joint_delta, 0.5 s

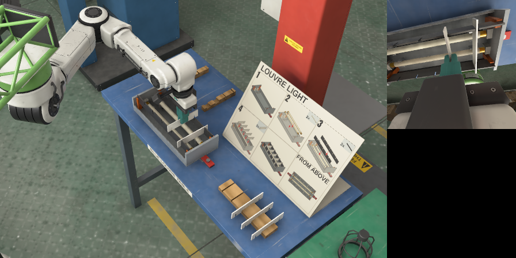R joints -10 90 94 129 92 87 92, 629 -311 918, 0 0 -100, -52 -85 0, 2. Torso joints 360. Base. Camera -341 -747 2061, 61 25 -75, 37 -93 -1

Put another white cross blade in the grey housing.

R501481533496536486500498 B500500500
